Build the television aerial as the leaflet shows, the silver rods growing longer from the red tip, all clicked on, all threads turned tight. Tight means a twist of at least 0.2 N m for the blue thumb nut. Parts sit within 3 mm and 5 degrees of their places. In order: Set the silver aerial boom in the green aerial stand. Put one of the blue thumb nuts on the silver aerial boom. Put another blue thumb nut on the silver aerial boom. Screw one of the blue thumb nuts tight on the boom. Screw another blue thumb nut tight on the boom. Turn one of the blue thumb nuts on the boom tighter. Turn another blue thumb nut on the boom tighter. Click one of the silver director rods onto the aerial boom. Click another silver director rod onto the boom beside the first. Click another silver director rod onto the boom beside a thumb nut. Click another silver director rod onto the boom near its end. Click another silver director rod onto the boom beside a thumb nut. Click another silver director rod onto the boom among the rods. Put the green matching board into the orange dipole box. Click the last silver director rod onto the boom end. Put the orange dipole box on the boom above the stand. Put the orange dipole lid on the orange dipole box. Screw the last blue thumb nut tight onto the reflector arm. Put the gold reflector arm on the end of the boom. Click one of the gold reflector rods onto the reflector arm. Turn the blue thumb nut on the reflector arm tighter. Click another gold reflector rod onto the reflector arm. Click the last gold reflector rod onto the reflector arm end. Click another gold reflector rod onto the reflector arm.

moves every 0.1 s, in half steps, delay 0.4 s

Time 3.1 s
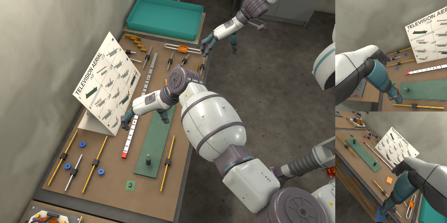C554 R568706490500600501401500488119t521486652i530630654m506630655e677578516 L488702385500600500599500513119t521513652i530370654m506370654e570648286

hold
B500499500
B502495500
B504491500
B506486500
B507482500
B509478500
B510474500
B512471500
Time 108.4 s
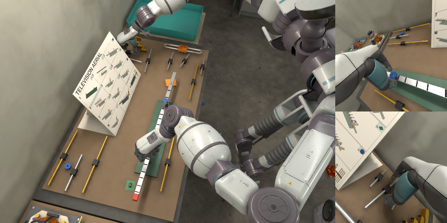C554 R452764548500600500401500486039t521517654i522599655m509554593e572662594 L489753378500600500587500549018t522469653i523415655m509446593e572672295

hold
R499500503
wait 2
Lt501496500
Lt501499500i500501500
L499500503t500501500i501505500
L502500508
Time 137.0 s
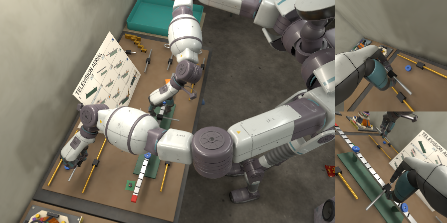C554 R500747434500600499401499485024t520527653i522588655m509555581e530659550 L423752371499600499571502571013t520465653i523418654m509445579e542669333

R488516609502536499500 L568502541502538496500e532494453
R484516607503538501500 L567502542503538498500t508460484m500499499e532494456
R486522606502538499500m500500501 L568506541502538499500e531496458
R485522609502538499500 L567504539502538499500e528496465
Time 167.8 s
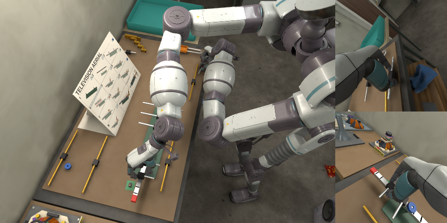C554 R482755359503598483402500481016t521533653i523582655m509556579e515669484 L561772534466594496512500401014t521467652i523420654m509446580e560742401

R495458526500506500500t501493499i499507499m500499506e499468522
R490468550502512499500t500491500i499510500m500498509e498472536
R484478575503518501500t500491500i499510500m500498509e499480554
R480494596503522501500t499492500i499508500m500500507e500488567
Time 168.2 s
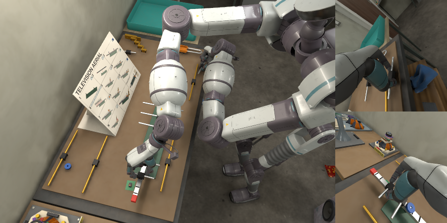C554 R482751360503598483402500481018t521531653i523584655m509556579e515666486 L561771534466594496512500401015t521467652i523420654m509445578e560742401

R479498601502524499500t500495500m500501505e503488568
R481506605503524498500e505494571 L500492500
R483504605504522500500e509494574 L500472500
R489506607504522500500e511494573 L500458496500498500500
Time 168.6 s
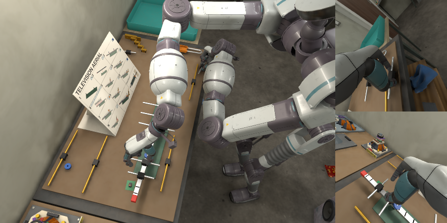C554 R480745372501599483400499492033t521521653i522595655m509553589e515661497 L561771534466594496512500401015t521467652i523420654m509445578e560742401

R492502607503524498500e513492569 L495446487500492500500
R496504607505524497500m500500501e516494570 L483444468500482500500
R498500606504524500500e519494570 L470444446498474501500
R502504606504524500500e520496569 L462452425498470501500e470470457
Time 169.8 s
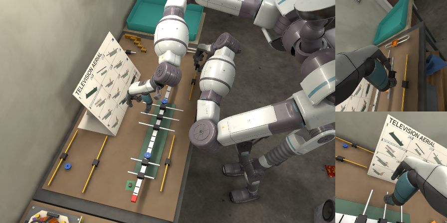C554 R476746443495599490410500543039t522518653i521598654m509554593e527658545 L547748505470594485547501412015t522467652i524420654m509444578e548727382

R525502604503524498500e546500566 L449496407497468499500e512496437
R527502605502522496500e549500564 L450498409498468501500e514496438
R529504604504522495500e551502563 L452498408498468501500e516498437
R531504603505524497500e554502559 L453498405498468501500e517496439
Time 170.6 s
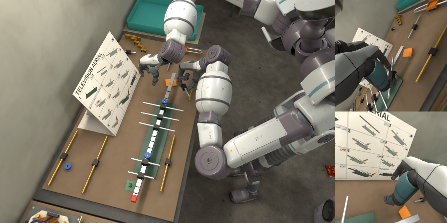C554 R487746488496600495430501572039t521518653i521598654m509554593e548658575 L527745465481594473582500443015t522467652i524420654m509444578e553727353

R546516596502522496500e566508549 L459502403498468501500
R548518592503524498500 L456500403498468501500
R553522589502524496500 L456500403498470501500t507461485
R553524585502524496500 L454498404498470501500e525482452
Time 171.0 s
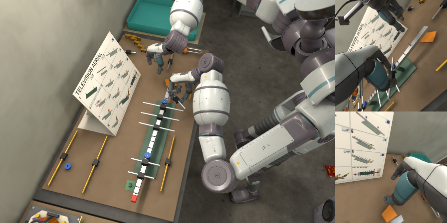C554 R495748510497600497444501583039t521518653i521598654m509554593e562660588 L518745444488594469593500464015t522467652i524420654m509444578e558725339

R553530582502522496500 L454500406497470499500e523482456
R544536569502520496500 L450496409498468501500e520484463
R533542552502516496500 L450498409498468501500e517488466
R518540531502512499500 L449498410498470501500e512486470
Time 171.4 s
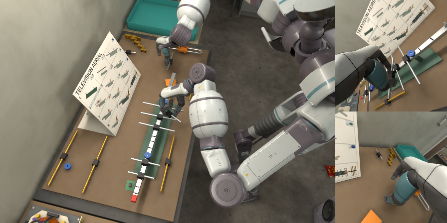C554 R507752530499600498460501592039t521518653i521598654m509554593e578662598 L509744422496594467599500487015t523467652i524420654m509444578e564724328

R507534512 L450502416498472501500e511488475
R501524502 L457508428498476501500e509492480
L465514444500480500500e509496488
L479524464500484500500
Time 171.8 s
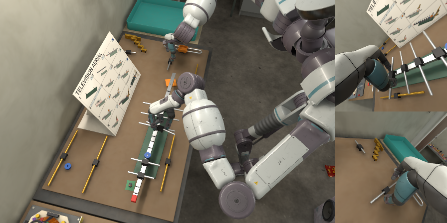C554 R516760544500600500473501596039t521518653i521598654m509554593e586665602 L499744402504594466599500511015t523467653i524420654m509444578e568721320

L489524481
L497522495498496501500
R500500500
hold
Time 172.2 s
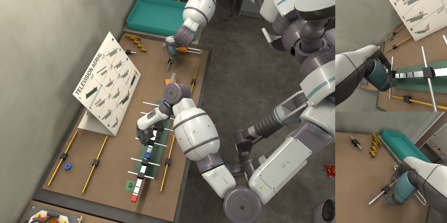C554 R516764545500600500474500597039t521518653i521598654m509554593e585665601 L490746387510594468596499528015t523467653i524420654m509444578e570720317

hold
hold
hold
L503500501
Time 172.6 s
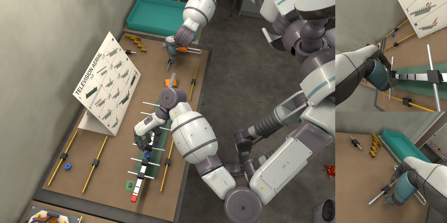C554 R516764545500600500474500597039t521518653i521598654m509554593e585665601 L489749386511594467595500531015t523467653i524420654m509444578e571721318

hold
L503500501
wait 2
R499516498t500501500i500499500 L499508498500502500500
R499530498500502500500t500505500i500495500 L499514498500504500500
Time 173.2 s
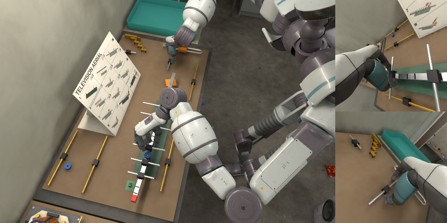C554 R516764545500600500474500597039t521518653i521598654m509554593e585665601 L490749386511594467595500531015t523467653i524420654m509444578e571721317

R499532498 L499516498500504500500
R500526500t500504500i501495500 L500512500
R500518500500506500500t500504500i501495500 L500512500
R500510500500512500500i501495500 L500512500
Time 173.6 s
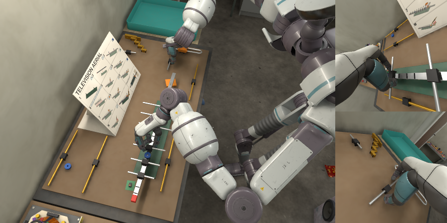C554 R516768545500600500475500597036t521519653i521597655m509554593e584666601 L490751386510594467595500530015t523467653i524420654m509444578e572722317

R500504500500518500500t500503500i500495500 L500516500
R500500500500524500500t500503500i500496500 L500520500
R502500499500528500500t500503500i500496500 L500524500
R499502498499526498500t500503500i500496500 L500528500
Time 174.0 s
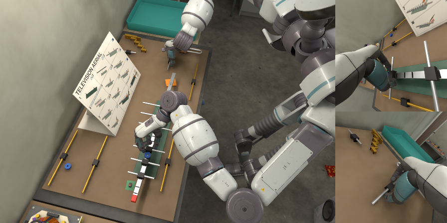C554 R516772545500600500479500598028t521524653i522590655m509554593e581667599 L490754386510594467596500529015t524467653i524420654m509444578e573723317

R497502499501516497500t500504500i501496500 L499528498t504461485
Ri501496500
Rt500504500i501496500
Rt500500501i500496500
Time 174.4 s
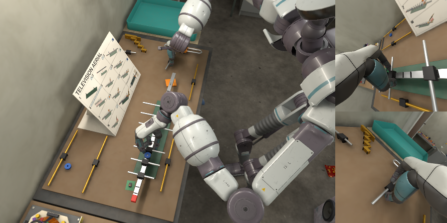C554 R516772545500600499498501600022t521527653i522586655m509554593e577668597 L490755386509594467596501529015t522467652i524420654m509444578e573724317

Rt500507499i500493499m500500499
Rt502523494i503478493m500500496
Rt504538486i506465485
Rt505541484i507462483m500500496
R495500499t505542484i505461482m500500496
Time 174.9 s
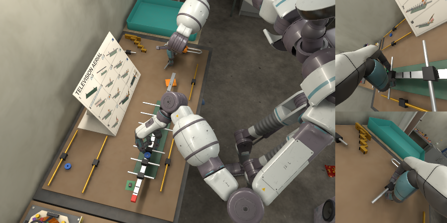C554 R517772545501600500501500600019t521529654i523582655m509554593e576668597 L490755386509594467596501529015t521467652i523420654m509444578e573724317

R492502498t507540484i502460481m500500496
Rt509541484m500500496
Ri505461482m500500496
hold
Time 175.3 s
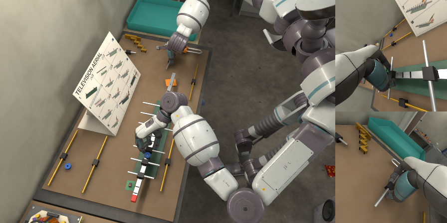C554 R516772545501600500501500600013t519534652i527580655m509555588e576668597 L490755386509594467596501529015t521467652i523420654m509444578e573724317

Ri505462482m500500496
R495492499e501492502 L501520497t503477494i504523493
R496476500t510541484m500501497e508488505 L501506497t500498500i500502500
R497458495500496500500e510484506 L501498497t500501500i499500500
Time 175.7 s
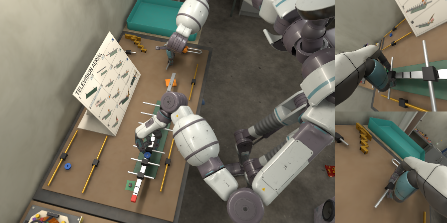C554 R516772545501600500501500600011t519535652i526578654m509555583e576668597 L490755386509594467596501529015t521467652i523420654m509444578e573724317

R497444483500490500500 Li500500499
R495440464500482500500 L502492499t499500499i500500499
R491442438500472500500 L500476500i500499500e490484499
R488448417500466500500 L494460501502496499500t499503500i500497500e483480503
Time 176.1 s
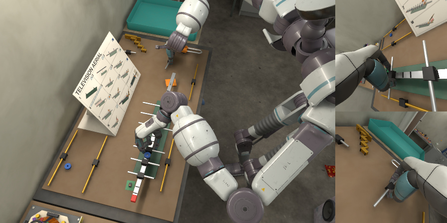C554 R515768545501600500500500600012t520534653i524578654m509555579e577666598 L490755386509594467596500529017t522469653i523419655m509444578e573724317

R486456406500466500500 L486448497505490501500t500507500i499492500m500501506e479482508
R483466401500466500500 L473446486508482502500t500509501i499490500m500502509e480484510
R484472398499464498500t508543483i507461483 L457446467512474505500m500502509e482484508
R485478397499464498500 L445456454513470506500t500503501m499500507e485484506
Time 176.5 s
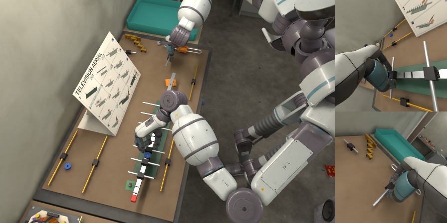C554 R514755534500600500483500599013t520534653i524578654m509556579e574663596 L490751386510594467596500529019t521469652i523417654m509444578e571721317

R485486397500466500500 L437480444511470507500m499500505e492492502
R484490395498466501500i507459481 L434498439511470507500m500500504e497498502
R483494394497464499500 L435510434512468509500e499502503
R483494394498464501500 L437516433511468510500e501502502
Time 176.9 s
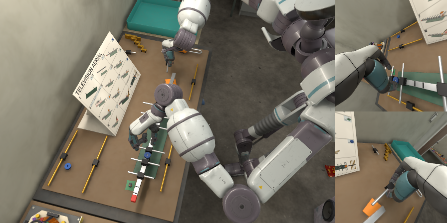C554 R510748513501600500458500591012t522535653i524578655m509556579e560660586 L483739382512596476590500544031t521478653i522407654m509446588e567718319

R484496395498464501500 L438518435510470513500
R484498395500464500500e444492433 L440522438508470514500
R484500395500466500500e447490434 L441528447507472512500
R484498395497466499500e454492434 L446534460506476510500
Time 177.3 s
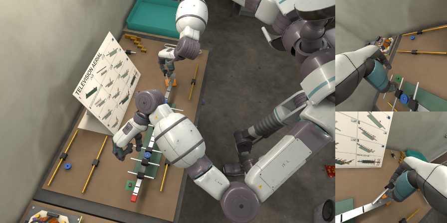C554 R507746490501600500436500576012t522535653i524579655m509556579e545658572 L469739369512599488577499564032t521479653i522406654m509446593e566717320

R484500395497464499500e458494434 L456534473504478511500
R484500395498464501500e460496433 L472536484503482510500
R484500395498464501500e464498431 L484528493501488506500
R484500395498466501500e466498432 L493522497500494504500
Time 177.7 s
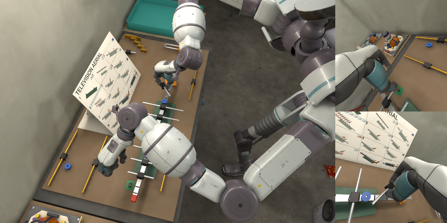C554 R503745467501600501418500557013t522534653i524579655m509556579e534656557 L455744357506600497561499579032t521479653i522406654m509446593e564718323

R484500395497466499500e471498436 L497510499
R484498395497464499500e475496438
R483494396498464501500e477496437
R484496398498466501500e479498441
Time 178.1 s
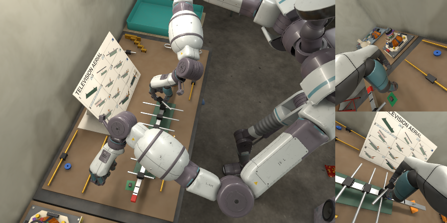C554 R500745444501600501405500533013t522534653i524579655m509556579e525655541 L449750354501600500552499586032t521479653i522406654m509446593e564721326

R484498403498468501500e482500439
R485504416498470501500e487504450
R489516434497476499500e490512464
R491524457496482500500e494516478
